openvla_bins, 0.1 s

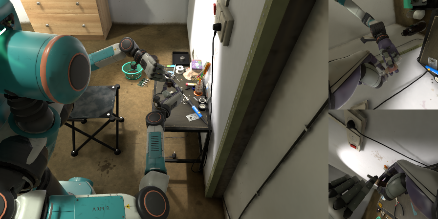R 25 -111 941, -23 -74 63, 97 -12 22, 12, tips 15 33 122, 25 60 122, 6 60 122, -8 28 65, -17 31 57. L 19 -141 928, 93 26 25, 0 -70 71, 0, tips 16 -42 120, 15 -69 123, 7 -33 70, -8 -29 64, -17 -31 56. Camera 1223, 0 -70 -72

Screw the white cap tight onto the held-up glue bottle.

128 128 128 128 128 128 0 128 128 128 129 129 128 128 129 129 128 128 128 128 128 128 129 128 128 127 149 147 1 128 128 128 128 128 128 128 128 128 128 128 128 128 128 128
